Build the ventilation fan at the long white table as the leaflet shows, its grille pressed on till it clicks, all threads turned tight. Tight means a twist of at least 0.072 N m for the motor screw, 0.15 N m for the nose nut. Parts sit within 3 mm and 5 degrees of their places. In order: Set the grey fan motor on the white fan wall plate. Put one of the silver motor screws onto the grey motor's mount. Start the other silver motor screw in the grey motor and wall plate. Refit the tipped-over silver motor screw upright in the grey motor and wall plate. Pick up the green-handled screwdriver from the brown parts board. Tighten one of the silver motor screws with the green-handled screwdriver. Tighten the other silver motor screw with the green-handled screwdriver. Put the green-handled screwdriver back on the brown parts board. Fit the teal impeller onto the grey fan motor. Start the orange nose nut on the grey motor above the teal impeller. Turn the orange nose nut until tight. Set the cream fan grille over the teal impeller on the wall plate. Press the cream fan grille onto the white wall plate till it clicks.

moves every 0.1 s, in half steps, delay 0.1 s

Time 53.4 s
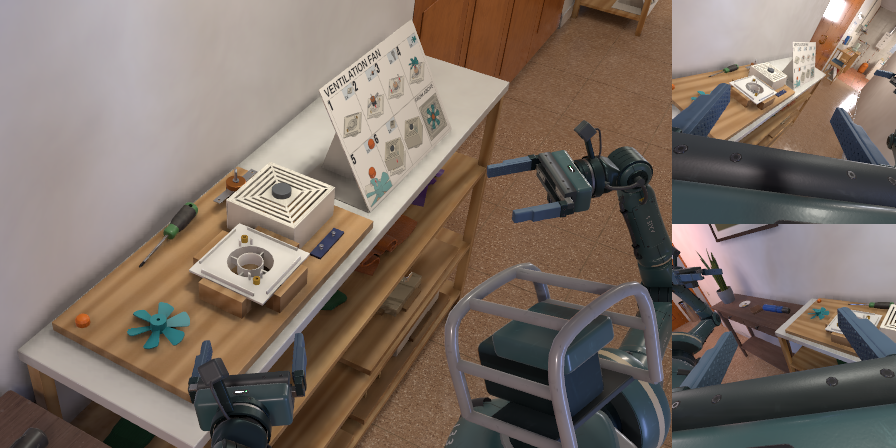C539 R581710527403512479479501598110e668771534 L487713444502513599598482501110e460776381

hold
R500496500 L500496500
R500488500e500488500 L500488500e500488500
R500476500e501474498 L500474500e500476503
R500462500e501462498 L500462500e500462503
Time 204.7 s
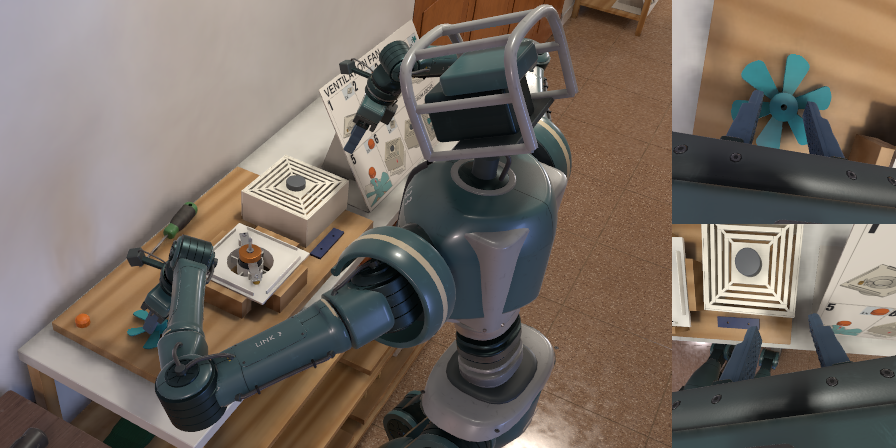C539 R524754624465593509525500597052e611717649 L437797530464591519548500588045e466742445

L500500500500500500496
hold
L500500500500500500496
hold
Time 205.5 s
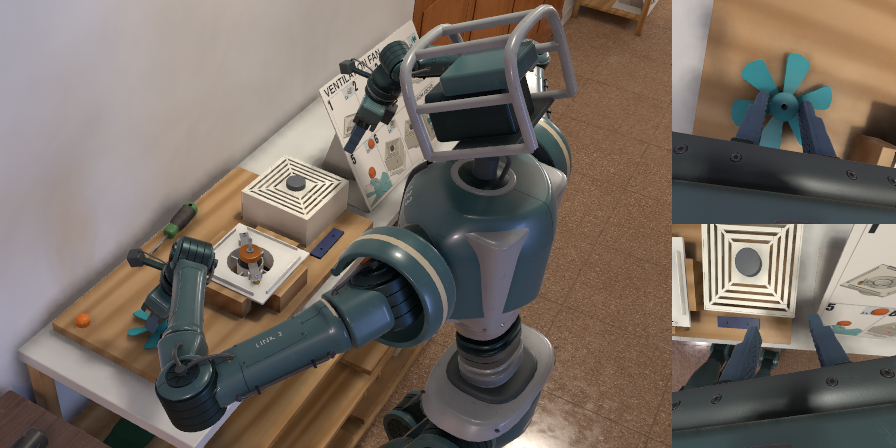C539 R524754624465593509525500597052e611717649 L437797530464591519548500588034e466742445

L500500500500500500496
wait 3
L500494500500500500496
L501486502
L507468508
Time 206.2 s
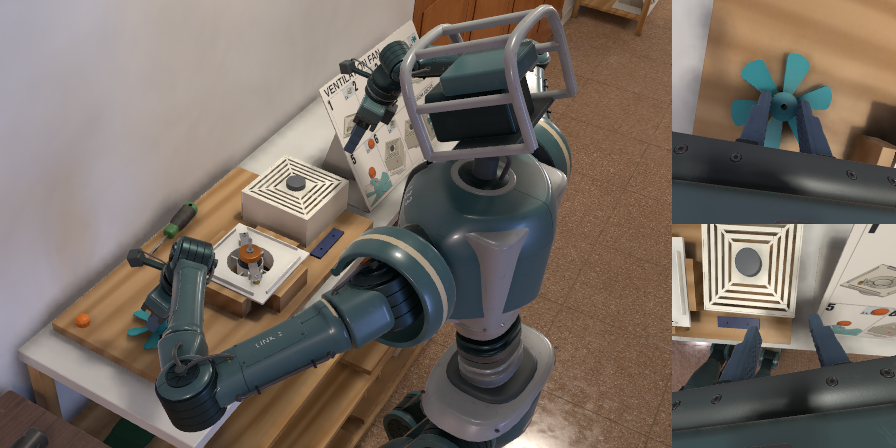C539 R524754624465593509525500597052e611717649 L437796530464591519548500588029e466742445

L518452515500504500500
L534440531499510498500e484482521
Re502494499 L549434545499518498500
L560434555499520498500
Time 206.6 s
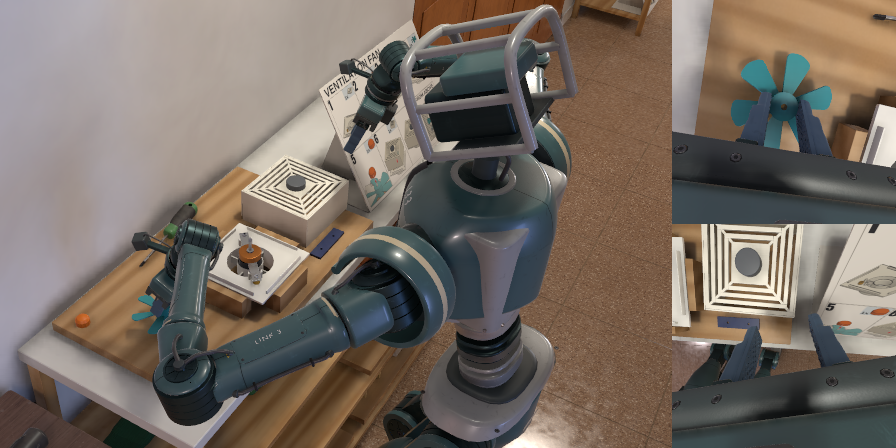C539 R524754624465593509525500597052e611718649 L440787534465592520550500586029e464740447

L564438558500522500500
L566444561500522500500
L569448564500522500500
L570454565500522500500
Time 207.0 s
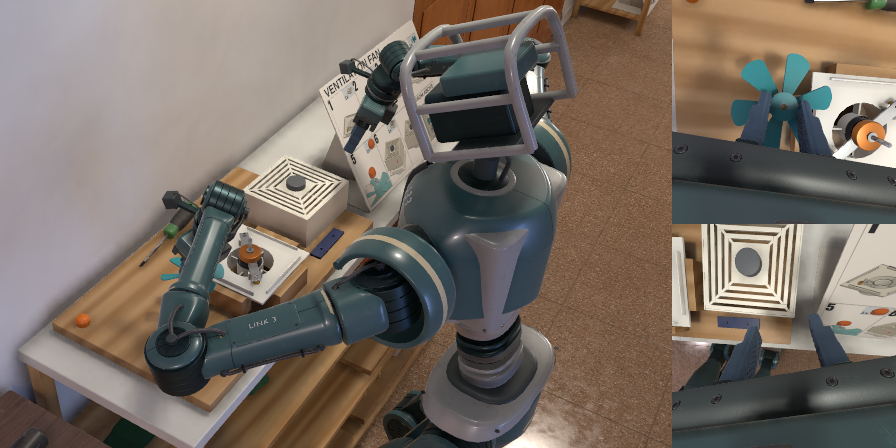C539 R524754624465593509525500597052e611717649 L453774546469592525563500578029e460737459

L573458566500522500500
L573468566500520500500
L567480563500518500500
L550502547502512499500
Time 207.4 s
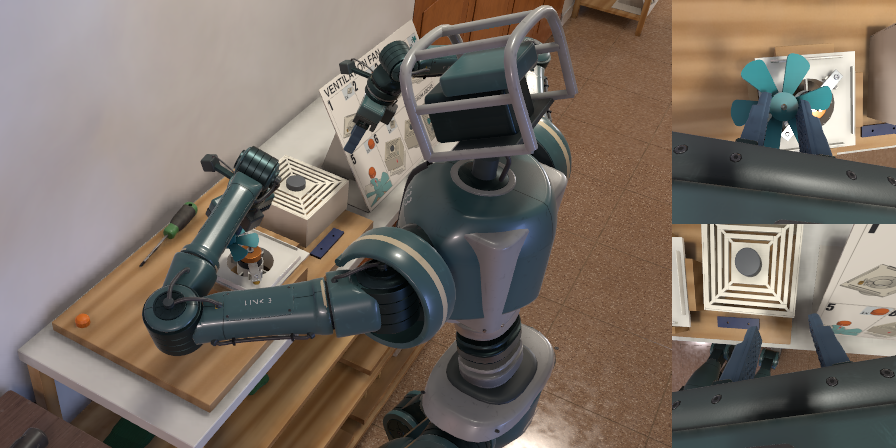C539 R524754624465593509525500597052e611717649 L468765560473592529574500567029e457736476

L532518530502506499500
L515522514
L505514504
hold
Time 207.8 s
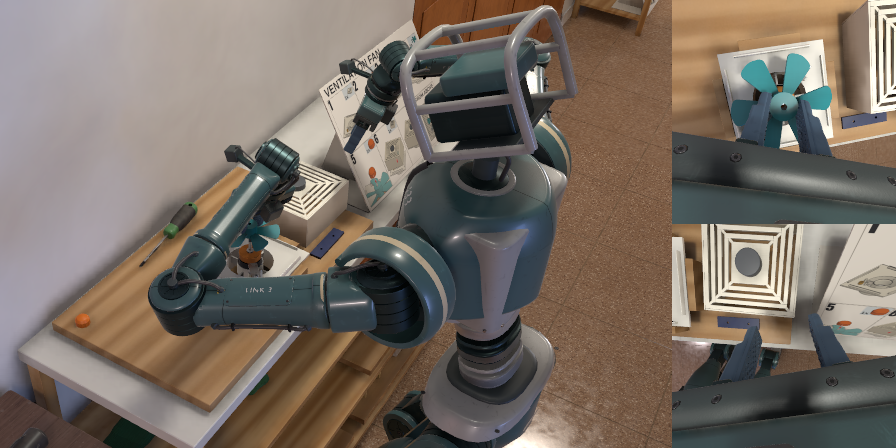C539 R524754624465593509525500597052e611717649 L476767567475592531578500563029e457737485

L499502498
hold
hold
L501506502
L499512503501498502500
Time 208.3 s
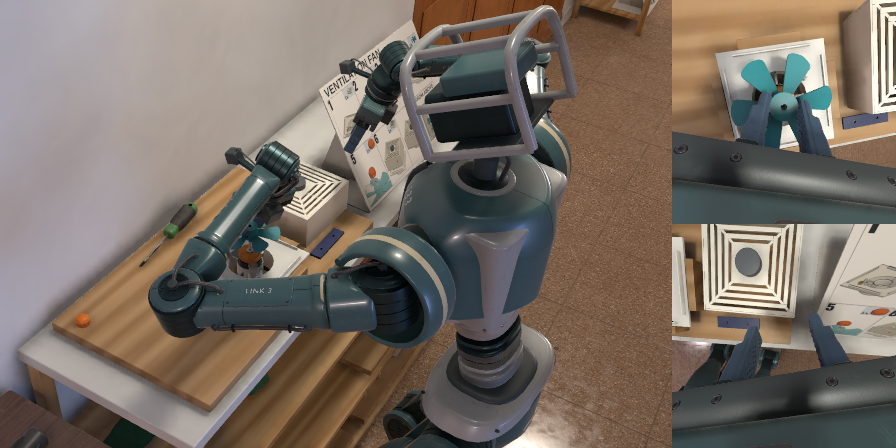C539 R524754624465593509525500597052e612717649 L476768567475592532578500563029e457738485

L499512503
L501508502502498499500
L500504500
L500504500
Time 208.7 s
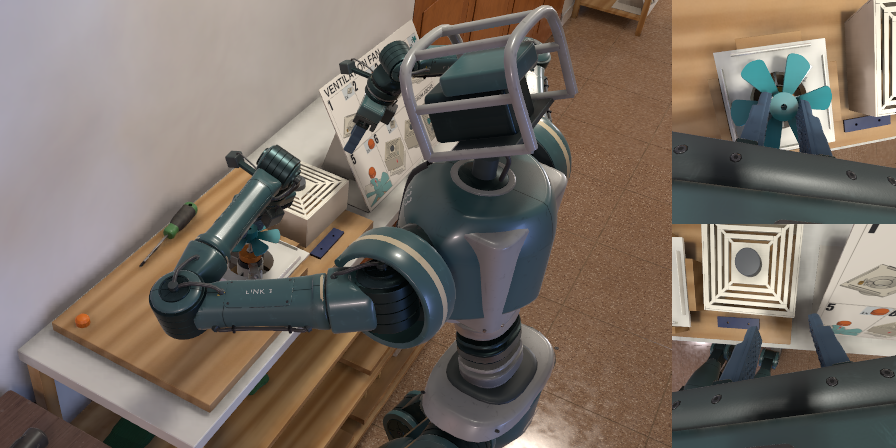C539 R524754624465593509525500597052e612717649 L476770567474591532577500563029e457739485

L500506500
L500506500
hold
hold
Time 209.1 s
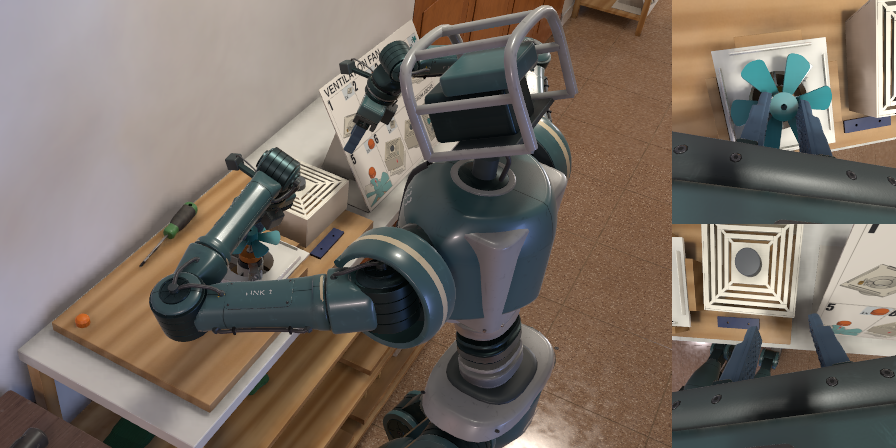C539 R524754624465593509525500597052e612717649 L476772567474591532577499564029e458739484

hold
L500514500
L500526500e501502497
L500530500e501508495
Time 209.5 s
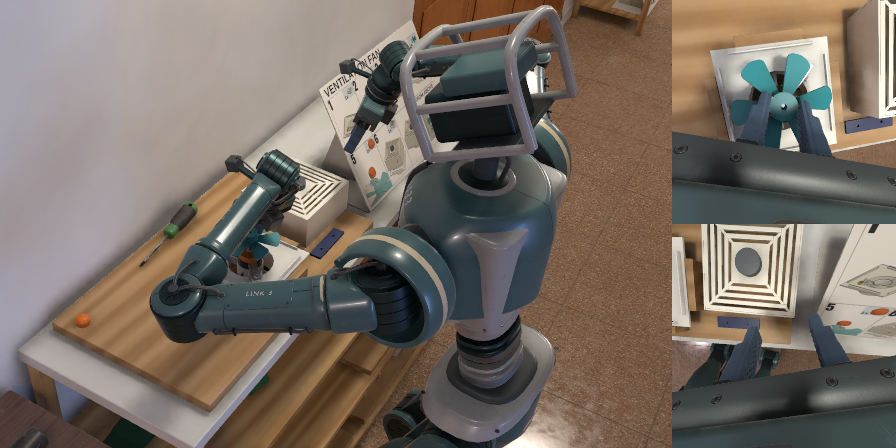C539 R524754624465593509525500597052e612717649 L476773567475591532577499564029e458740484

L500526500
L500518500
hold
hold
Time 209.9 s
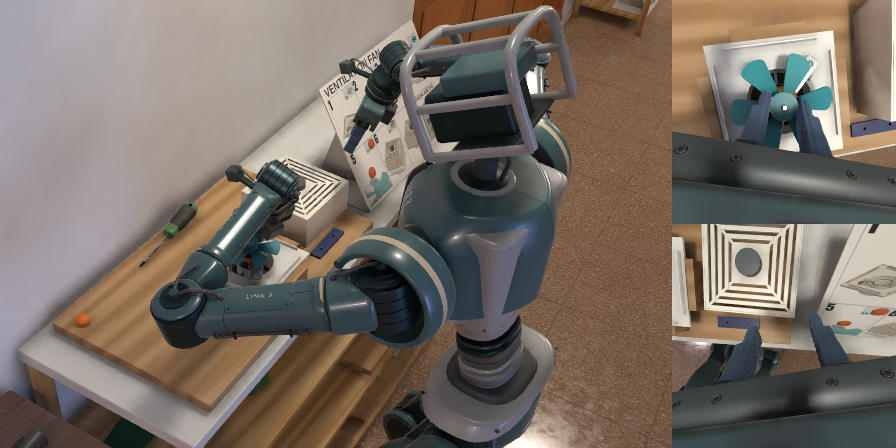C539 R524754624465593509525500597052e611717649 L476778567475591532577499564029e458742483

L500502500498500501515
hold
L500500500
hold
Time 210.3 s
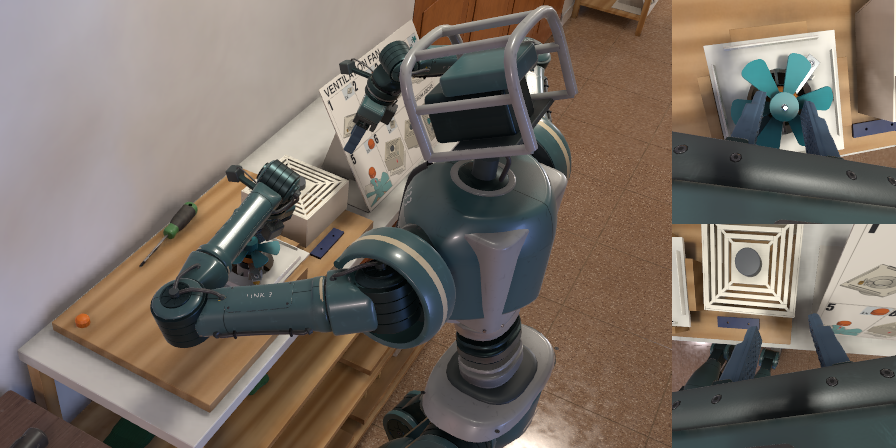C539 R524754624465593509525500597052e611717649 L476778567474591531577500564043e458742483

hold
hold
L500486500
L497472499
L484458493501496497500
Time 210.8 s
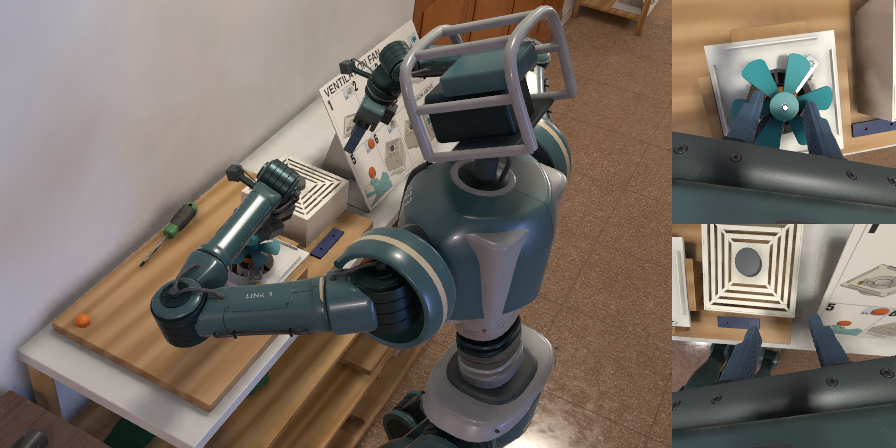C539 R524754624465593509525500597052e612717649 L476777567474591531577500564044e458741483

L467454482500488493500
L439464471501474486500
L418482462501462481497
R500500500 L408500457500452477500
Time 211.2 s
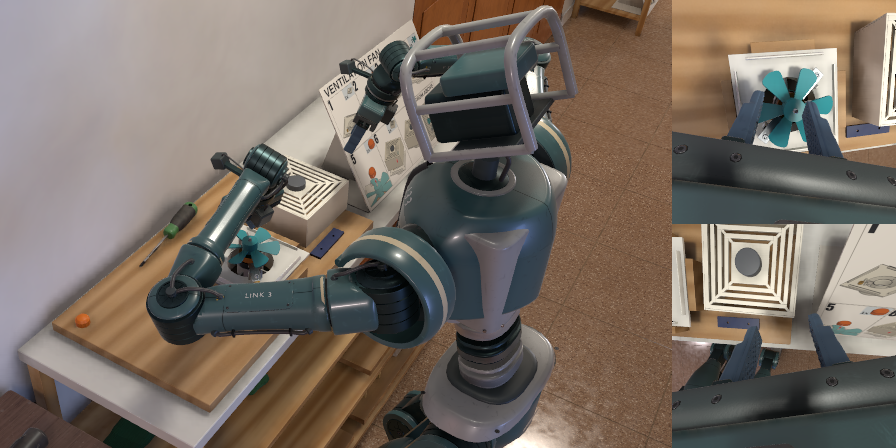C539 R524754624465593509525500597052e612717649 L469769564476592530571496571044e457737480

L405508456498448476500
L408516457498446476500
L408520457497446479500
L409524458495446480500
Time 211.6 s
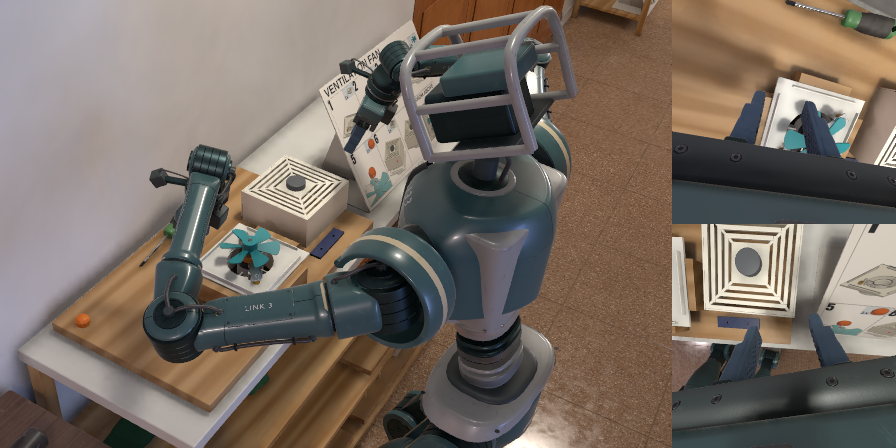C539 R524754624465593509525500597052e612717649 L450770555483596521539487591041e457737471

L408524457493446481500
L409526458494444482500
L409528458493444483500
L410530457491446484500
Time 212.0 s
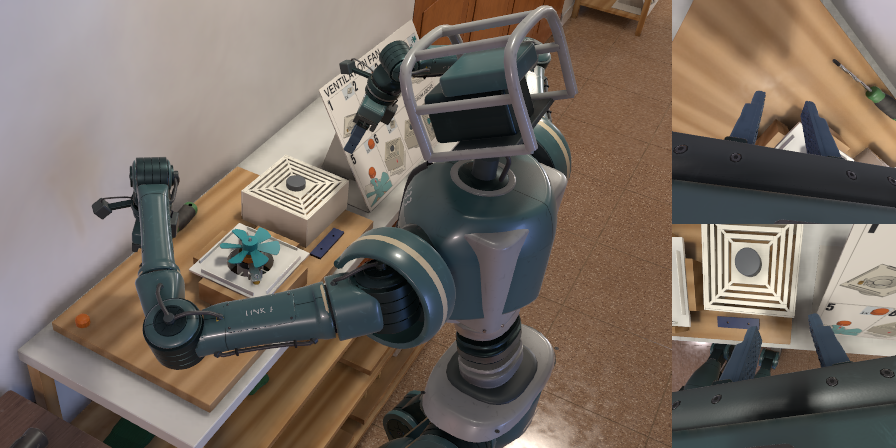C539 R524754624465593509525500597052e612717649 L431775546491599512499488599041e458738469

L411530459490446487500
L412530461490452490500
L419530464492460493500
L435524471494476497500
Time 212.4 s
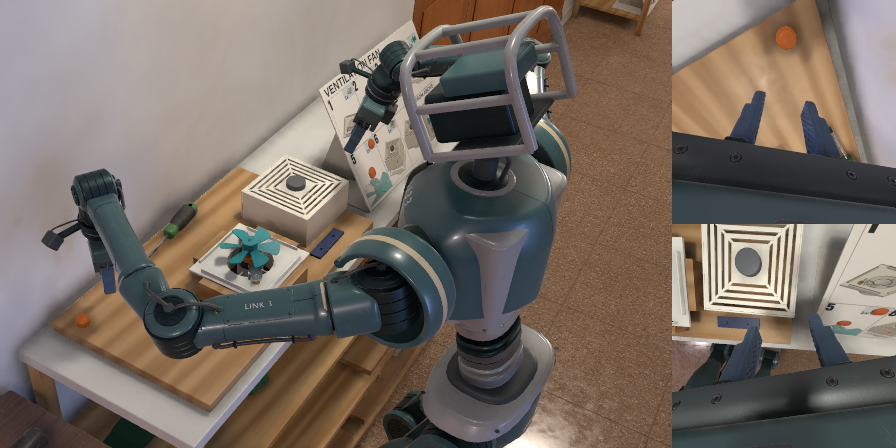C539 R524754624465593509525500597052e612717649 L412782537499600503460497592041e457737475

L451516480497488499500
L473508490
hold
L498500501
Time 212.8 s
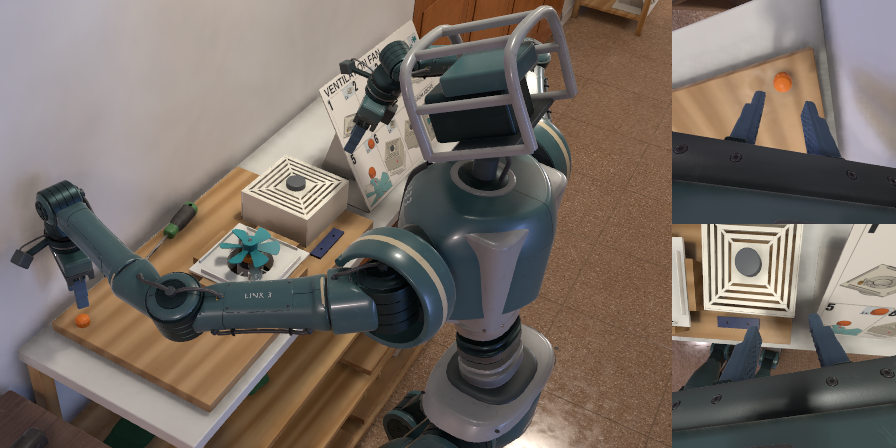C539 R524754624465593509525500597052e612717649 L402786532501600500449500586041e457736481

hold
L500504500
L502520499500508500500
L502540496500518500500
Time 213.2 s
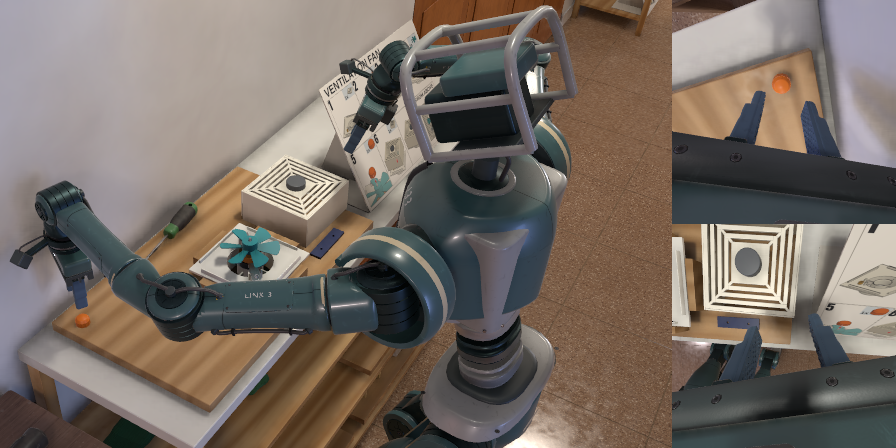C539 R524754624465593509525500597052e612717649 L402786532500600500450500586041e457736481

L502554496500518500500
L501558497501514502500
L502550499501508502500
L502536499
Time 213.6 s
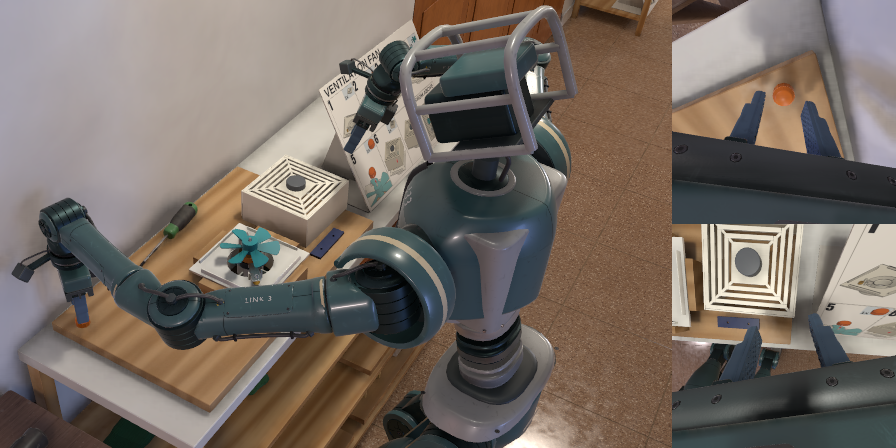C539 R524754624465593509525500597052e612717649 L402796531500600501460500592041e458740480

L500518500
L498506501
hold
L501500502500500500496
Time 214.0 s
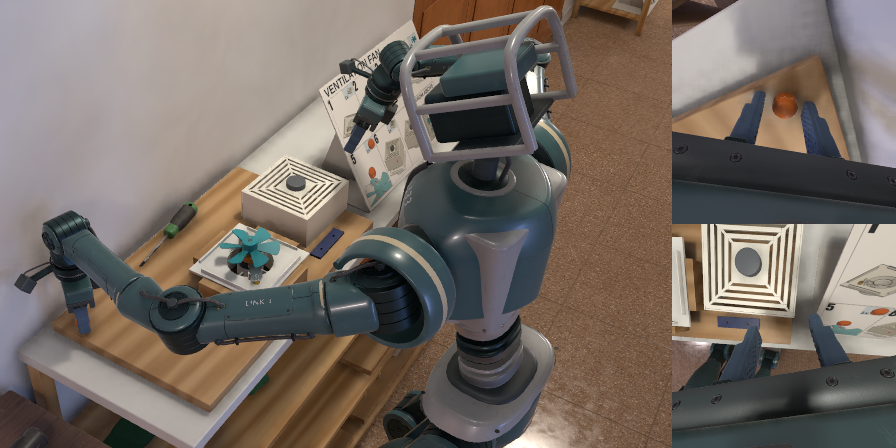C539 R524754624465593509525500597052e612717649 L402801531500600501461499592041e458742480

hold
L500500500500500500496
L500500500500500500496
L500500500500500500496
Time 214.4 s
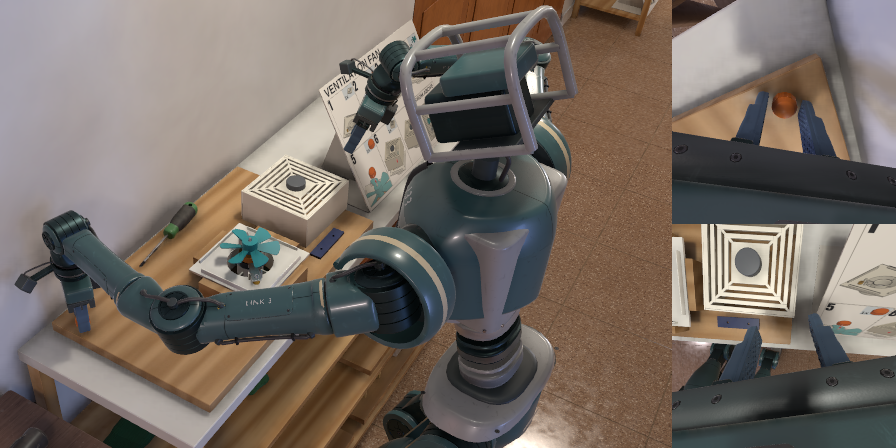C539 R524754624465593509525500597052e612717649 L402801531500600501461499592034e458742480

L500500500500500500496
L500500500500500500496
L500500500500500500496
L500498500500500500496
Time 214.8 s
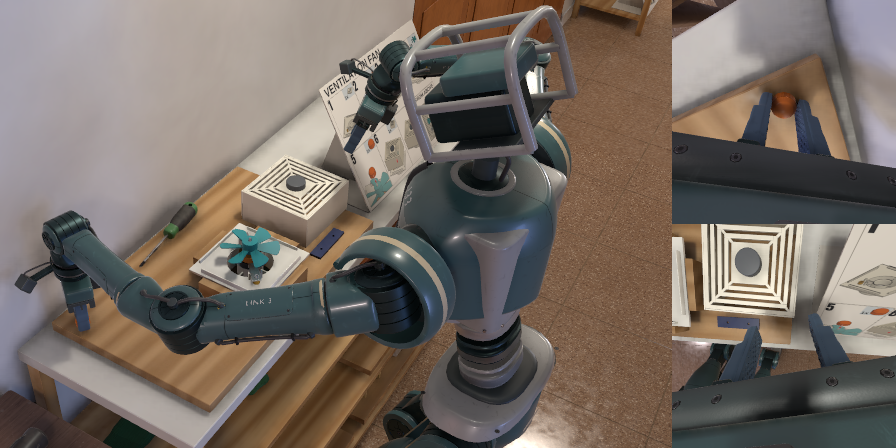C539 R524754624465593509525500597052e612717649 L402801531500600501461499592027e458742480

hold
L500500500500500500496
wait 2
L500494500
L504486502
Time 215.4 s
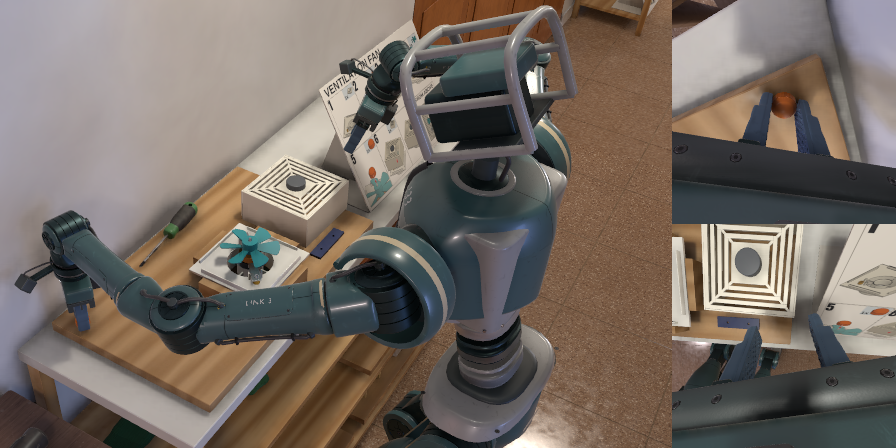C539 R524754624465593509525500597052e612717649 L402800531500600501461500592026e458742480

L521478509
L543474519500496500500
L565466529499490498500
L579460537499482498500
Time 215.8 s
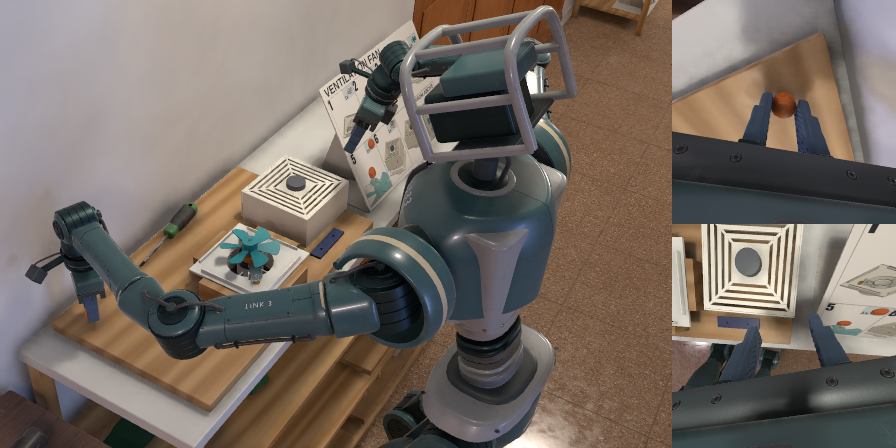C539 R524754624465593509525500597052e612717649 L408796534499600501459499591026e458742477

L588458539499478498500
L591458542499476498500
L590458543499474498500
L590458543499474498500
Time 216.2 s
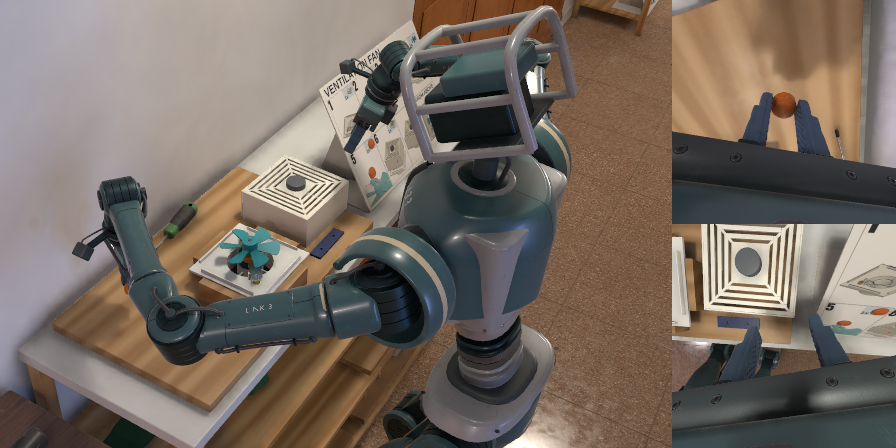C539 R524754624465593509525500597052e612717649 L426787543499600500445499584026e458742474

L590458543501476497500
L591458542501476497500e494478522
L592460543499474498500e492462526
L592462543499474498500e493458532
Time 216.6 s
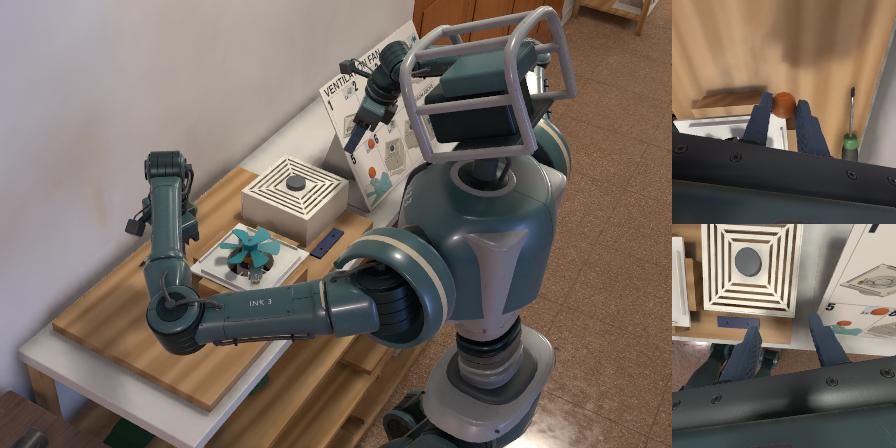C539 R524754624465593509525500597052e612717649 L445778551499600500431499572026e458740478

L592466543499474498500e495456535
L590468543500474500500e499468542
L590474543502478499500e502472547
L587482542501482497500e504472546
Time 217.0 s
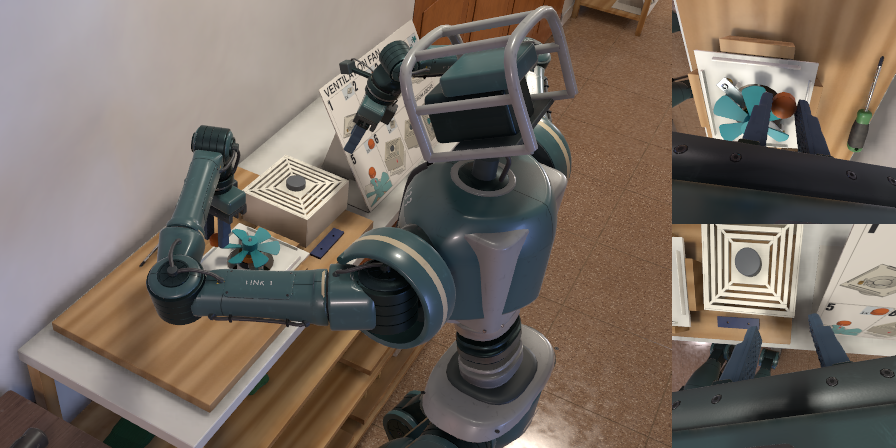C539 R524754624465593509525500597052e612717649 L464771561499600500419499559026e456732486

L567498532499488498500
L545512522500494500500
L522516510
L506512503
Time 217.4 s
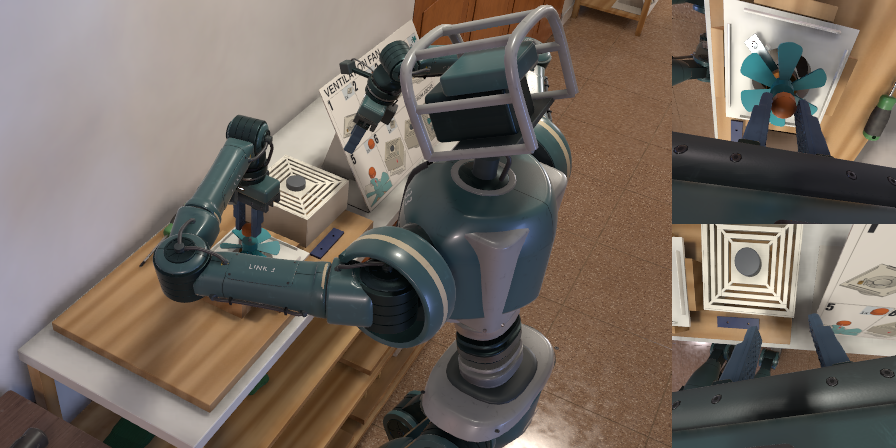C539 R524754624465593509525500597052e612717649 L476771567499600501415499552026e457729494

L500506500
hold
hold
hold
L499506498
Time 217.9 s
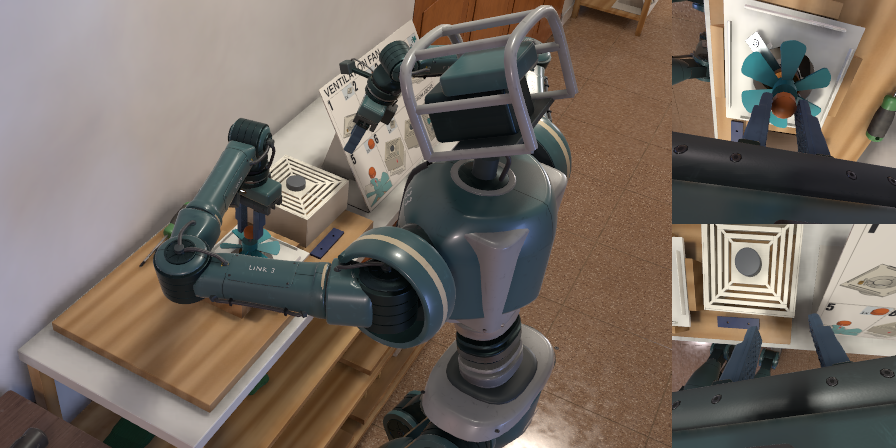C539 R524754624465593509525500597052e612717649 L477772567499600501415499553026e458730495

L497512499
L497514499
L500510500
L500506500
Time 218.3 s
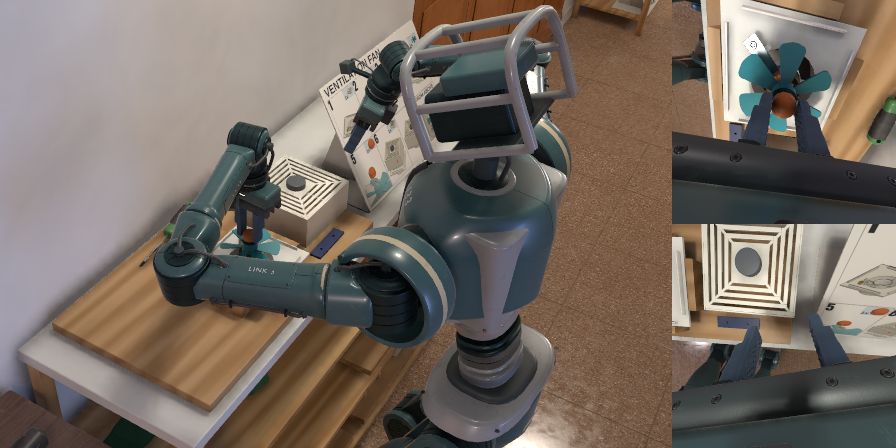C539 R524754624465593509525500597052e612717649 L476774567499600501415499553026e458730494

L500504500
L500504500
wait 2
L500504500500546500500
L500504500500592500500
